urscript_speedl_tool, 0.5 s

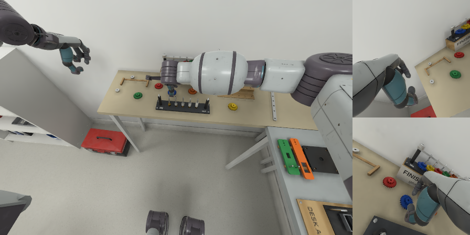R -16 550 538, 1 100 4, 19 -4 98, 17, tips 24 32 133, 25 85 135, 9 54 93. L -408 371 502, -1 100 1, -10 1 -100, 18, tips 24 -31 133, 26 -85 136, 9 -54 93. Base. Camera 577, 0 84 54, 100 0 0

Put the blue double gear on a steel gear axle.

speedl(in_tool([0.015, 0.006, 0.030, 0.00, 0.03, -0.21]), a=5) # right
rq_move(217) # right
set_thumb([0.000, 0.000, 0.000]) # right
set_index([0.000, 0.000, 0.000]) # right
set_middle([0.000, 0.000, 0.000]) # right
speedl(in_tool([0.000, 0.000, 0.000, 0.00, 0.00, 0.00]), a=5) # left
rq_move(217) # left
set_thumb([0.000, 0.000, 0.000]) # left
set_index([0.000, 0.000, 0.000]) # left
set_middle([0.000, 0.000, 0.000]) # left
set_base([0.000, 0.000, 0.000])
